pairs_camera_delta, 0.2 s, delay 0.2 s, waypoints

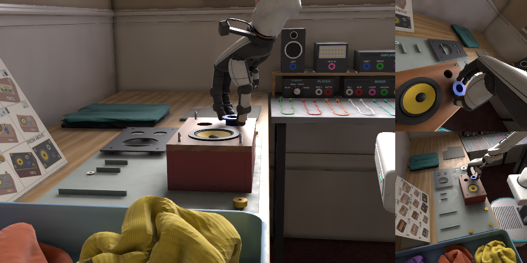R 83 -41 1113, 1 97 25, -44 -22 87, 46, tips 21 32 176, 34 100 178, 9 100 178, -14 59 80, -31 60 73. Base. Camera 347, -2 -97 -23

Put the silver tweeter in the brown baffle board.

position x=+2 y=-30 z=+39 rotation rx=-0.2 ry=+8.9 rz=+1.9 grip=+14 thumb thumb_x=+0 thumb_y=-7 thumb_z=+0 index index_x=+0 index_y=+7 index_z=+0 middle middle_x=+0 middle_y=+7 middle_z=+0 ring ring_x=+0 ring_y=-2 ring_z=+8 little little_x=+2 little_y=-5 little_z=+7 | base forward=+0 left=+0 turn_left=+0.0
